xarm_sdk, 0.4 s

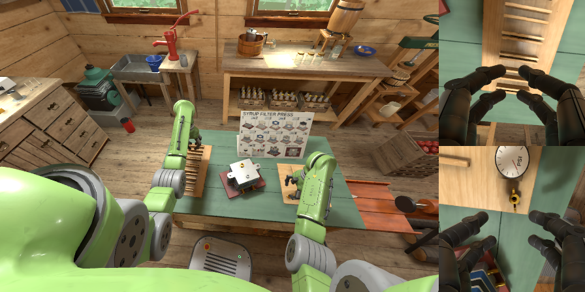R 455 -271 111, -1 1 -100, -95 -32 1, 50, tips 18 -37 147, 18 29 147, -18 30 147, -18 -30 147. L 556 283 170, 0 0 -100, -23 97 0, 14, tips 18 15 146, 18 -15 146, -18 -15 147, -18 15 147. Base. Camera 105 18 840, 58 14 -80, 24 -97 0
right.set_servo_cartesian([455.4, -271.4, 111.0, 179.6, 0.9, -71.1])
right.set_gripper_position(335)
right.move_thumb(18.4, -36.6, 147.1)
right.move_index(18.4, 29.0, 146.8)
right.move_middle(-18.4, 29.9, 146.9)
right.move_ring(-18.4, -29.8, 147.2)
left.set_servo_cartesian([555.6, 282.7, 170.2, -179.8, 0.0, -166.5])
left.set_gripper_position(96)
left.move_thumb(18.5, 15.0, 146.3)
left.move_index(18.4, -15.3, 146.5)
left.move_middle(-18.4, -15.4, 146.7)
left.move_ring(-18.4, 14.6, 146.7)
base.move(0.0, 0.0, 0.0)

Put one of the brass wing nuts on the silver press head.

right.set_servo_cartesian([450.9, -292.1, 68.4, 180.2, 0.4, -73.7])
right.set_gripper_position(264)
right.move_thumb(18.4, -27.0, 146.8)
right.move_index(18.4, 27.1, 146.7)
right.move_middle(-18.4, 27.6, 146.9)
right.move_ring(-18.4, -27.4, 147.2)
left.set_servo_cartesian([555.3, 282.9, 170.4, -179.8, 0.0, -166.5])
left.move_thumb(18.5, 14.4, 146.3)
left.move_index(18.4, -16.0, 147.0)
left.move_middle(-18.4, -15.1, 146.6)
left.move_ring(-18.4, 14.5, 146.0)
base.move(-0.1, 0.1, 0.0)
